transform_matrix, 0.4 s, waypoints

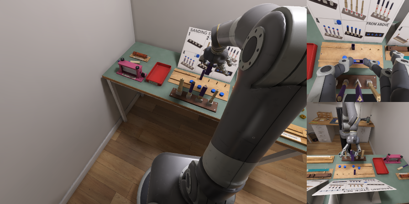R 684 -92 211, 47 -19 -86, -32 -95 4, 23, tips 0 -24 175, 30 99 175, 0 23 177, -30 102 174. Base. Camera 12 167 714, 57 8 -82, 13 -99 0
matrix: 0.825 -0.316 0.468 0.684 -0.255 -0.948 -0.191 -0.092 0.504 0.039 -0.863 0.211; gripper: 0.023; thumb: 0.000 -0.024 0.175; index: 0.030 0.099 0.175; middle: 0.000 0.023 0.177; ring: -0.030 0.102 0.174
base: 0.000 0.000 0.000

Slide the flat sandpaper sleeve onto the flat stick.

matrix: 0.828 -0.317 0.463 0.626 -0.256 -0.948 -0.190 0.043 0.499 0.039 -0.866 0.266; gripper: 0.009; thumb: 0.000 -0.018 0.173; middle: 0.000 0.012 0.174; ring: -0.030 0.108 0.169
